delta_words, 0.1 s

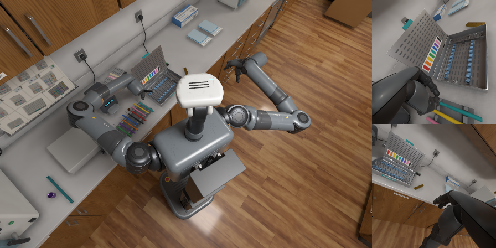R 323 873 778, 0 100 0, -52 0 85, 96, tips 17 -13 122, 29 106 123, 6 107 125, -18 107 121. L -242 1023 695, -2 99 -11, 21 -11 -97, 0, tips 17 -38 121, 24 -52 122, 6 -44 72, -13 -40 65. Base. Camera 1121, 4 90 44, 100 -4 0

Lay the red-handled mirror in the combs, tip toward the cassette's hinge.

R right 0 L left 12 down 3 near 14 cw 6 tipleft 1 open 3t499506503i500491503m500500503r500500503
